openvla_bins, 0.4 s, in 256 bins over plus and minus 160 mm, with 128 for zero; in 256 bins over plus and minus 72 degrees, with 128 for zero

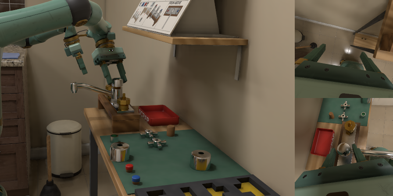R -109 -64 1185, 33 92 -23, -78 13 -61, 51. L -290 -131 1492, 29 90 34, 29 25 -92, 110. Base. Camera 385, 4 -97 -25

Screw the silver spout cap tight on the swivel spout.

128 128 125 130 43 101 119 128 128 128 128 128 128 255 128 128 128
